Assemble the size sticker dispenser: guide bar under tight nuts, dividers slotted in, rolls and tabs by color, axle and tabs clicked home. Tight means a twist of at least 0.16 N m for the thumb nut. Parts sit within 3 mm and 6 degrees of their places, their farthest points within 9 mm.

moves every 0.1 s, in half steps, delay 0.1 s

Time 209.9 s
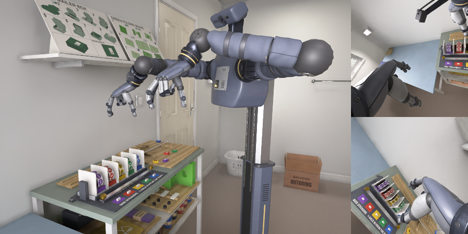C509 R444535492504598518402500519090t515495624i524599625m507600625r490540566l479539559e477484559 L493519434500600500596500529090t515506624i524401625m507401625r490460566l479461560e588487406

Re498526499
Re500548500 Le500500500
Re503560497
Re507558492
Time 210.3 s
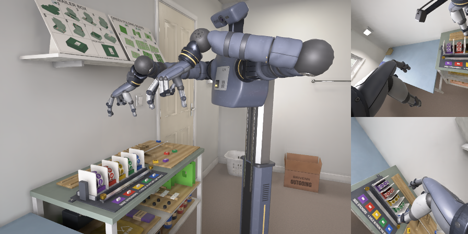C509 R444535492504598518402500519090t515495624i524599625m507600625r490540566l479539559e477489559 L493519434500600500596500529090t515506624i524401625m507401625r490460566l479461560e588487406

Re511558491
Re514554490
R503500499e517550487
Re520548485
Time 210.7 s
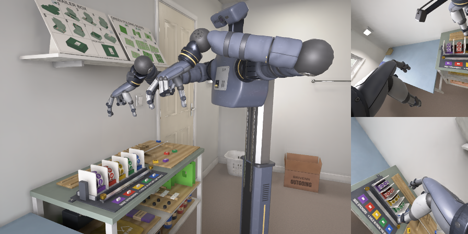C509 R444535492504598518402500519090t515495624i524599625m507600625r490540566l479539559e479501557 L493519434500600500596500529090t515506624i524401625m507401625r490460566l479461560e588487406

Re516534489
hold
hold
hold
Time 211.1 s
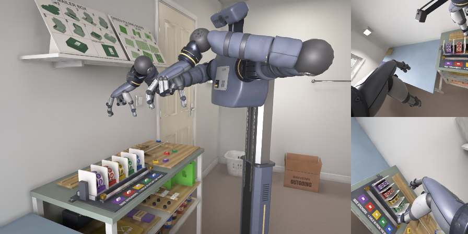C509 R444535492504598518402500519090t515495624i524599625m507600625r490540566l479539559e482508555 L493519434500600500596500529090t515506624i524401625m507401625r490460566l479461560e588486406

hold
R499500502
R494502504
R488506511499498502500
R479512518497494501500
R470516526497492503500
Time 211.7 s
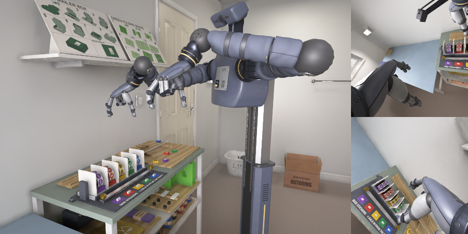C509 R442536493503598518402500519090t515495624i524599625m507600625r490540566l479539559e482509556 L493519434500600500596500529090t515506624i524401625m507401625r490460566l479461560e588486406

R461520533495492503500e480512546
R456526542495490503500e476510559
R453530552496486505500e476516570
R455534559496484505500e480520580
